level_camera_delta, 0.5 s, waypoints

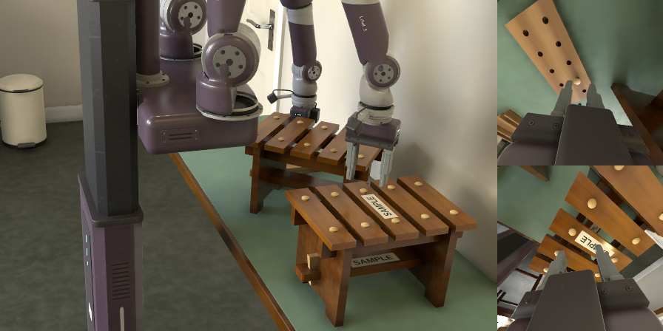R 267 589 1250, 1 100 0, 91 -1 -42, 56. L 181 761 1798, -1 100 -1, -33 -1 -95, 30. Base. Camera 842, 2 42 91, 100 -5 0

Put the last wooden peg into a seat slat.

R500500500500500500500 L497515506500503498500 B500500500
